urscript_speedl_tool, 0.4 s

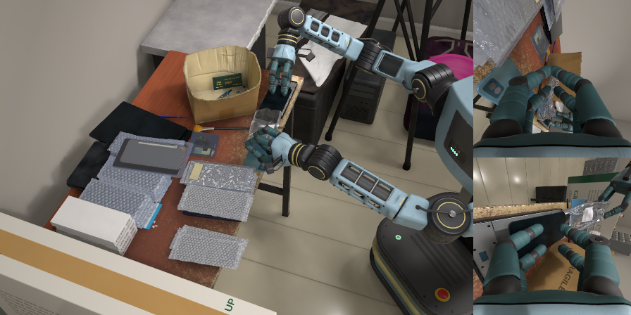R 72 1085 1186, -22 60 -77, -16 -80 -58, 21, tips 19 -20 130, 19 17 130, -19 17 129, -19 -18 130. L -5 1046 941, -76 28 59, -15 -95 25, 0, tips 19 4 132, 19 -7 133, -19 -7 133, -19 9 132. Camera 1127, -4 76 65, 100 5 0

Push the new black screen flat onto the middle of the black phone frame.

speedl(in_tool([-0.001, -0.003, 0.003, 0.00, 0.00, 0.00]), a=5) # right
rq_move(184) # right
set_thumb([0.000, 0.000, 0.000]) # right
set_index([0.000, 0.000, 0.000]) # right
set_middle([0.000, 0.000, 0.000]) # right
set_ring([0.000, 0.000, 0.000]) # right
speedl(in_tool([0.075, 0.017, -0.033, 0.00, 0.00, 0.00]), a=5) # left
rq_move(255) # left
set_thumb([0.000, 0.000, 0.000]) # left
set_index([0.000, 0.000, 0.000]) # left
set_middle([0.000, 0.000, 0.000]) # left
set_ring([0.000, 0.000, 0.000]) # left
